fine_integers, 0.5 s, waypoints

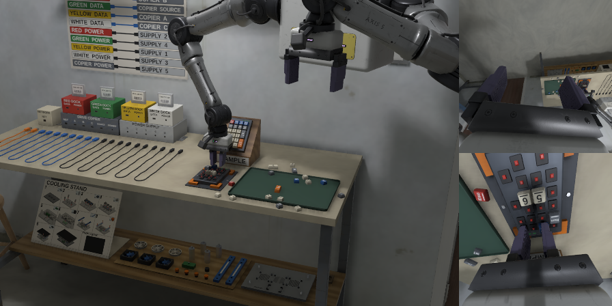R 48 -415 55, 0 0 -100, 30 -95 0, 23. L 523 226 537, 0 0 -100, 0 -100 0, 94. Base. Camera 1516 783 800, -74 -58 -35, -62 79 1
4810,-41497,5470,31033,4799,-15,2306,52330,22565,53716,-31411,-1,7,9400,0,0,0

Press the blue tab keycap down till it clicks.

4756,-41457,4497,31049,4797,-30,2249,52348,22546,53758,-31412,2,0,9400,-3,2,-3
